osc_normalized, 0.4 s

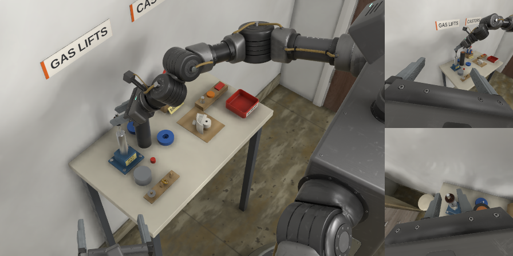R 697 85 226, 70 29 -65, 39 -92 0, 38. L 426 401 368, 75 -64 -20, -67 -70 -26, 110. Camera 64 642 1179, 35 -52 -78, -84 -55 -1

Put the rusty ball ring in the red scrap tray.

[0.002, 0.001, -0.002, 0.000, 0.000, 0.000, 1.00, 0.000, 0.000, 0.000, 0.000, 0.000, 0.000, -1.00]
